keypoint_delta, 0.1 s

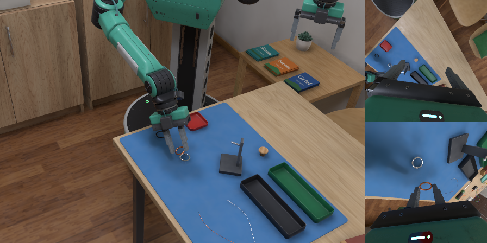R 53 962 1002, 32 85 -42, 90 -41 -13, 34. L 433 667 1183, 0 100 0, 96 0 -29, 110. Camera 1039, 4 65 76, 100 -7 0

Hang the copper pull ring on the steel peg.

R511497507556476491491498498 L500500500500500500500501500
